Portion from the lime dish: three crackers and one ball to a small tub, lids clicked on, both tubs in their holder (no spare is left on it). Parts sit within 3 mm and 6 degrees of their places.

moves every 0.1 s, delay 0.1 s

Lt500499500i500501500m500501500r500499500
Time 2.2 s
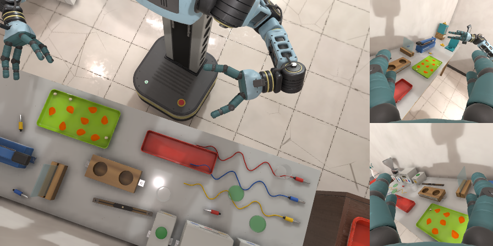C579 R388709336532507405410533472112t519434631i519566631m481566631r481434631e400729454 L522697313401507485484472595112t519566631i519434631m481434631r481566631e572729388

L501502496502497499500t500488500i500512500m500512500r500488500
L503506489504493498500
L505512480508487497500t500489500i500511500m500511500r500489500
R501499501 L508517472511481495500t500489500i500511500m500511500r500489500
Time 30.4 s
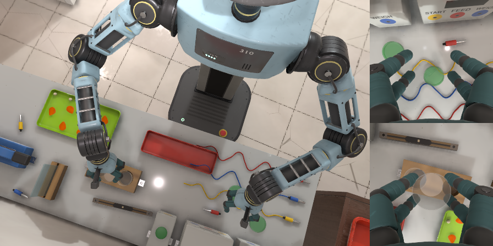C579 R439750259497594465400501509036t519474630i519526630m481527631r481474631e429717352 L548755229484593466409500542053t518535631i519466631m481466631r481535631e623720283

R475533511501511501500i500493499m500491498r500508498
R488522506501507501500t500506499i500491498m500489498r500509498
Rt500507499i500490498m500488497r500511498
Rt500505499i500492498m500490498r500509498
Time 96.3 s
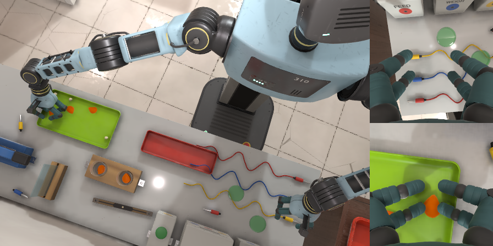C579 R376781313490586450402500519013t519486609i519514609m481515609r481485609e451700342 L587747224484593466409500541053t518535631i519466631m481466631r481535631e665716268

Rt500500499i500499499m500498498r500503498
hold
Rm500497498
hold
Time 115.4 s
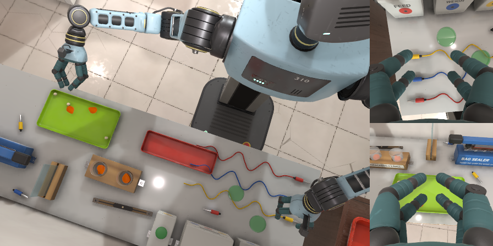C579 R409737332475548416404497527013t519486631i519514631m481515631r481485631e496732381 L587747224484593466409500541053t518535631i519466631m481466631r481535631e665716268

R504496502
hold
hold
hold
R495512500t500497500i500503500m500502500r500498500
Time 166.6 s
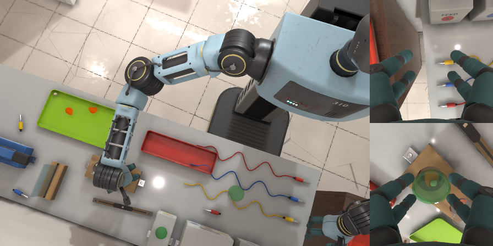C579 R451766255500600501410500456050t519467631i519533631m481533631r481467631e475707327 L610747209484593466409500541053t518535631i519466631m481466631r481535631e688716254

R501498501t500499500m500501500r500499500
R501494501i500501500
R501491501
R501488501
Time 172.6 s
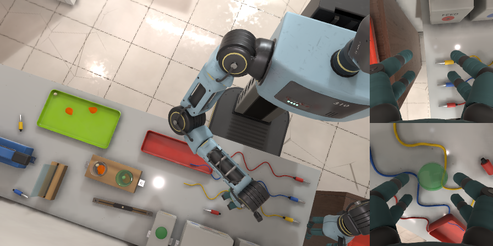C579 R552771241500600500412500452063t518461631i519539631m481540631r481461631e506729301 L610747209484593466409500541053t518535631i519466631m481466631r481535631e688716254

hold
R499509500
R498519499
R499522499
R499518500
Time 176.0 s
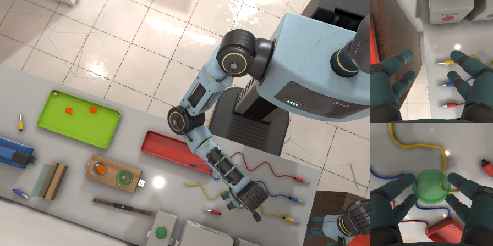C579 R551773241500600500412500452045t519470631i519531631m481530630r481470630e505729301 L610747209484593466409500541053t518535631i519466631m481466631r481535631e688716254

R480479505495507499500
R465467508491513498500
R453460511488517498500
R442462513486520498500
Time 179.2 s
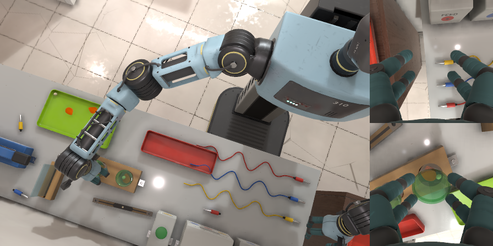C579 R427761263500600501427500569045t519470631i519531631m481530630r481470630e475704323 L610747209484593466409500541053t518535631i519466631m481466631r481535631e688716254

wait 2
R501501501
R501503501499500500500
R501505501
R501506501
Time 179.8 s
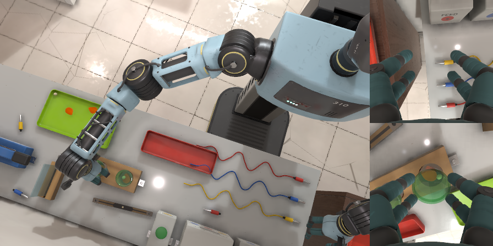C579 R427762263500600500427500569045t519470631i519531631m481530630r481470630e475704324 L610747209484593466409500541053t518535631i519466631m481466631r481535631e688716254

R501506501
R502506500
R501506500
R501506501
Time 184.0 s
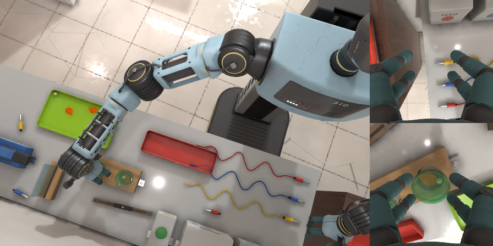C579 R427766264500600500427500569051t519467631i519533631m481533631r481467631e475706323 L610747209484593466409500541053t518535631i519466631m481466631r481535631e688716254

R501488501t500499500
R501487500t500506500i500494500m500494500r500506500
R501490500t500512500i500488500m500488500r500512500
R502493500t500512500
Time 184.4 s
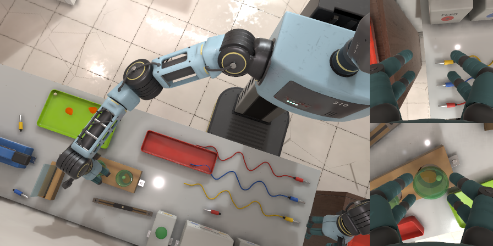C579 R427762264500600500427500569047t519469631i519532631m481531631r481468631e475704324 L610747209484593466409500541053t518535631i519466631m481466631r481535631e688716254

hold
Rt500509498i500487497m500487497r500513497
R501500501t500503500i500496500m500497500r500504500
Rt500510497i500486496m500486496r500514496
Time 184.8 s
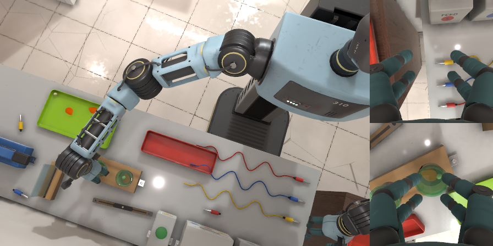C579 R427761264500600500427500569022t519481630i519519630m481519630r481481630e475704324 L610747209484593466409500541053t518535631i519466631m481466631r481535631e688716254

R501501501t500519492i500473487m500473487r500527487
Rt500504499i500494499m500494499r500506499
R501501501t500493503i500509504m500509504r500491504
R501501501
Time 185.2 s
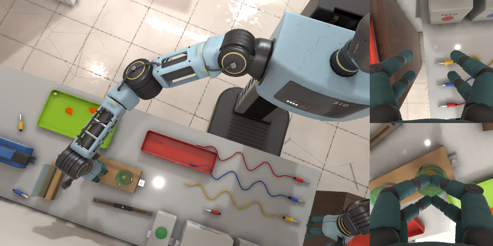C579 R427761264500600500427500569000t519492627i519504625m481506626r481494626e475704324 L610747209484593466409500541053t518535631i519466631m481466631r481535631e688716254

R501503501
R501505500t500497501i500505501r500495501
R501506500
R501505500
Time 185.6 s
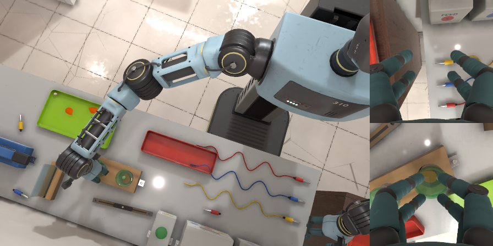C579 R427763264500600500427500569020t519482631i519517631m481518631r481483631e475705324 L610747209484593466409500541053t518535631i519466631m481466631r481535631e688716254

R501506501
R501508501i500501500m500501500
R501510501
hold
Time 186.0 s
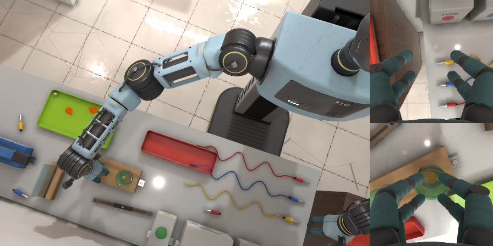C579 R427763264500600500427500569020t519482631i519518631m481518631r481482631e475705323 L610747209484593466409500541053t518535631i519466631m481466631r481535631e688716254

R500510501
Rt500498501i500501501m500501501
Rr500498501
hold
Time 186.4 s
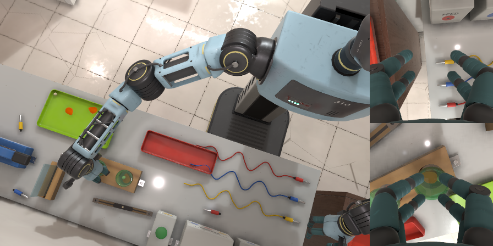C579 R427764264500600499427500569020t519482631i519518631m481518630r481482630e475705323 L610747209484593466409499541053t518535631i519466631m481466631r481535631e687716254

hold
R501503501
R501495501t500497501
R501484503m500501502
R501473506499500501500t500491500i500507501m500507501r500492501
R503464515495501505500t500483500i500518500m500518500r500482500
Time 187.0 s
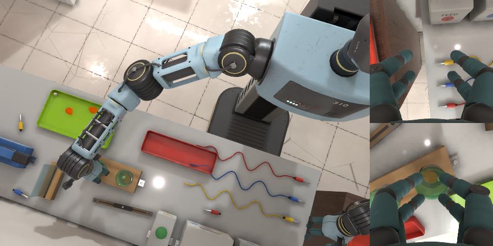C579 R427762263500600500427500569023t519480632i519519631m481519631r481481631e475705324 L609747209485593466409500541053t518535631i519466631m481466631r481535631e688716254

R504462523490501510500t500483499i500518499m500518499r500482499
R505465526488500511500i500514499r500486499
R507470523489499510500e499472554
R508474519491498508500e507492541
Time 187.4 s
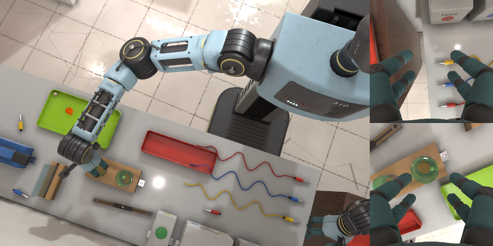C579 R427750270490599491428500570056t519463631i519535631m481535631r481465631e472698341 L610747209484593466409500541053t518535631i519466631m481466631r481535631e688716254

R508475521490499509500r500499500
R506473529488500511500
R504472535487501513500
R503474535488501512500
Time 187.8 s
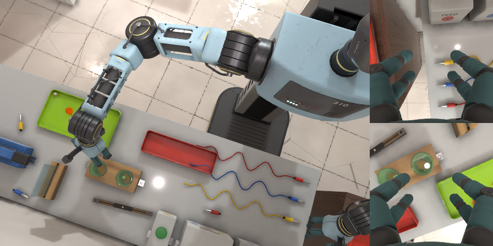C579 R430740278478594475427501568060t519462631i519538631m481538631r481462631e481705359 L610747209484593466409500541053t518535631i519466631m481466631r481535631e688716254

R503481526491501509500
R502490514
hold
hold
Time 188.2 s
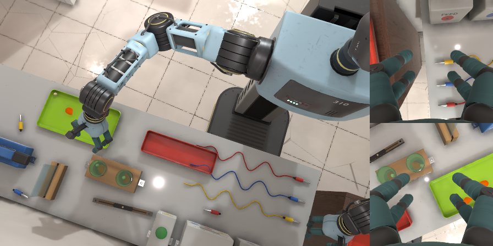C579 R430733286468589466427500569060t519462631i519538631m481538631r481462631e487711364 L610747209484593466409500541053t518535631i519466631m481466631r481535631e688716254

hold
hold
hold
hold
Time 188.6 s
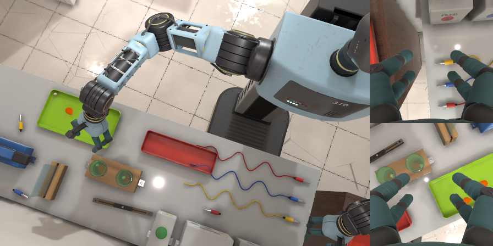C579 R430733286468589466427500569060t519462631i519538631m481538631r481462631e488711364 L610747209484593466409500541053t518535631i519466631m481466631r481535631e688716254

hold
hold
hold
hold
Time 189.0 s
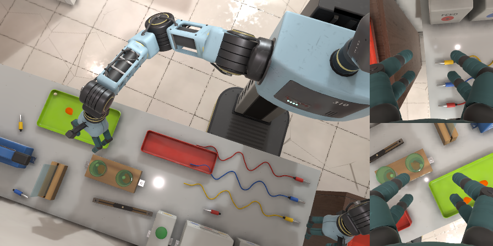C579 R430733286468589466427500569060t519462631i519538631m481538631r481462631e488711364 L610747209484593466409500541053t518535631i519466631m481466631r481535631e688716254

hold
hold
hold
hold
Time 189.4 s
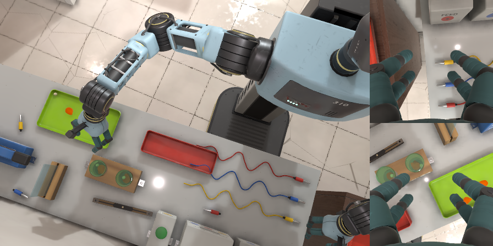C579 R430733286468589466427500569060t519462631i519538631m481538631r481462631e488711364 L610747209484593466409500541053t518535631i519466631m481466631r481535631e688716254

done
